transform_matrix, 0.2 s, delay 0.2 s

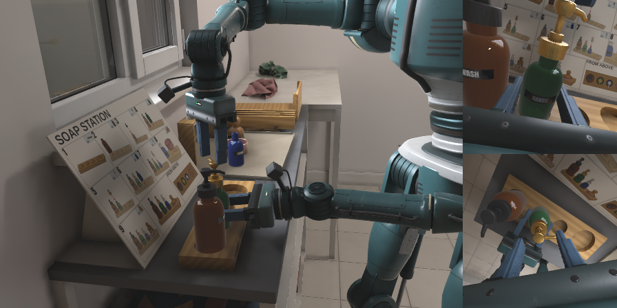R 523 -101 1027, 0 0 -100, 25 -97 0, 50. L 521 -99 906, 86 -50 -12, -50 -86 1, 52. Base. Camera 749 650 1315, -31 -88 -35, -94 35 -5
right matrix: 0.967 0.254 0.005 0.523 0.254 -0.967 0.003 -0.101 0.005 -0.002 -1.000 1.027; gripper: 0.050
left matrix: 0.111 -0.502 0.858 0.521 -0.052 -0.865 -0.499 -0.099 0.992 0.011 -0.122 0.906; gripper: 0.052
base: 0.000 0.000 0.000

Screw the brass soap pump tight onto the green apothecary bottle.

right matrix: 0.389 0.921 0.005 0.523 0.921 -0.389 -0.001 -0.102 0.001 0.005 -1.000 1.007
left matrix: 0.111 -0.502 0.858 0.521 -0.051 -0.865 -0.499 -0.099 0.993 0.011 -0.122 0.906; gripper: 0.043
